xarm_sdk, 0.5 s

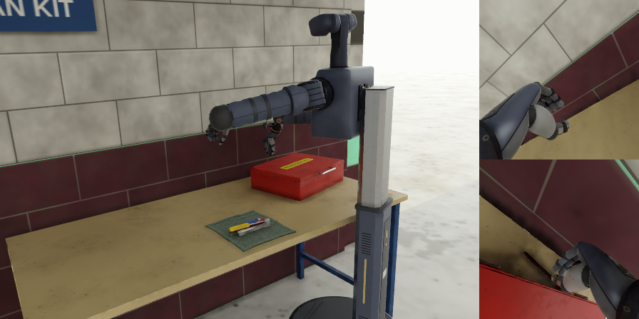R 593 -346 150, -20 6 -98, 93 -29 -21, 3, tips 15 38 124, 21 56 125, 4 56 125, -13 56 122, -28 59 109. L 582 142 323, 37 -12 -92, -88 27 -39, 30, tips 15 -24 124, 21 -70 125, 4 -70 126, -13 -69 122, -27 -72 109. Base. Camera -571 1520 697, 58 -77 -25, -81 -59 -4
right.set_servo_cartesian([593.4, -345.7, 149.6, -168.1, 0.3, 72.8])
right.set_gripper_position(30)
right.move_thumb(14.9, 37.6, 124.4)
right.move_index(21.3, 56.1, 125.3)
right.move_middle(3.9, 55.9, 125.3)
right.move_ring(-12.7, 56.3, 122.0)
right.move_little(-27.7, 58.8, 108.8)
left.set_servo_cartesian([581.9, 141.7, 322.7, -157.1, -0.1, -107.2])
left.set_gripper_position(267)
left.move_thumb(14.9, -24.4, 124.4)
left.move_index(21.1, -69.5, 125.2)
left.move_middle(3.9, -69.5, 125.5)
left.move_ring(-12.7, -69.3, 122.0)
left.move_little(-27.4, -71.9, 109.1)
base.move(0.0, 0.0, 0.0)

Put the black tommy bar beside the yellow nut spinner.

right.set_servo_cartesian([534.8, -327.4, 166.2, -160.3, 0.1, 81.3])
right.set_gripper_position(29)
right.move_thumb(15.5, 38.1, 124.0)
right.move_index(21.3, 55.9, 125.2)
right.move_middle(3.7, 56.0, 124.8)
right.move_ring(-12.7, 56.2, 122.0)
right.move_little(-27.6, 58.9, 108.8)
left.set_servo_cartesian([582.0, 141.8, 322.7, -157.0, -0.1, -107.2])
left.set_gripper_position(269)
left.move_thumb(15.1, -23.8, 124.4)
left.move_index(21.0, -69.6, 125.2)
left.move_middle(3.9, -69.8, 125.5)
left.move_ring(-12.7, -69.4, 122.0)
left.move_little(-27.4, -72.0, 109.1)
base.move(-0.2, 0.0, 0.0)
